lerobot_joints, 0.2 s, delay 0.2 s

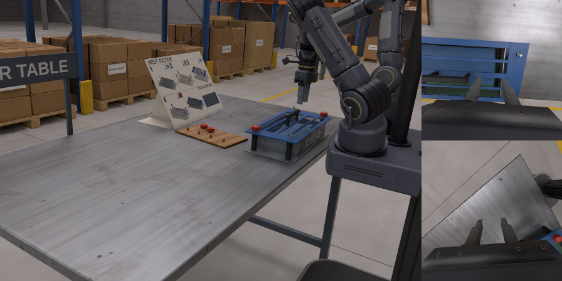R joints 10 10 -15 98 -17 65 -73, 390 -414 192, 0 0 -100, -82 57 0, 39. L joints -25 46 33 98 -39 65 -105, 344 -93 144, 0 0 -100, -4 -100 0, 42. Torso joints 540. Base. Camera -144 1409 491, 49 -81 -33, -85 -53 5
{"right_j1.pos": 9.9, "right_j2.pos": 10.4, "right_j3.pos": -14.9, "right_j4.pos": 97.8, "right_j5.pos": -17.5, "right_j6.pos": 64.7, "right_j7.pos": -73.0, "right_grip.pos": 35, "left_j1.pos": -25.0, "left_j2.pos": 45.9, "left_j3.pos": 33.3, "left_j4.pos": 98.2, "left_j5.pos": -39.1, "left_j6.pos": 65.4, "left_j7.pos": -104.9, "left_grip.pos": 38, "t1.pos": 540.0, "forward.pos": 0.0, "left.pos": 0.0, "turn_left.pos": 0.0}

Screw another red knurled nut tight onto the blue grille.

{"right_j1.pos": 9.9, "right_j2.pos": 10.4, "right_j3.pos": -14.9, "right_j4.pos": 97.8, "right_j5.pos": -17.5, "right_j6.pos": 64.7, "right_j7.pos": -73.0, "right_grip.pos": 35, "left_j1.pos": -21.4, "left_j2.pos": 43.5, "left_j3.pos": 29.3, "left_j4.pos": 97.7, "left_j5.pos": -37.7, "left_j6.pos": 64.3, "left_j7.pos": -97.9, "left_grip.pos": 38, "t1.pos": 540.0, "forward.pos": -0.1, "left.pos": 0.0, "turn_left.pos": 0.0}
